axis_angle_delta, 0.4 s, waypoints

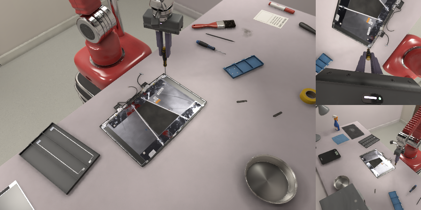R 344 72 135, -1 2 -100, -94 -33 1, 17. Camera 797 -412 720, -43 39 -82, 74 67 -6

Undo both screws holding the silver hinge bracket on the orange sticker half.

position: -0.1 0.0 -0.3; rotation: 0.01 0.01 1.00 46.1; gripper: 0.8
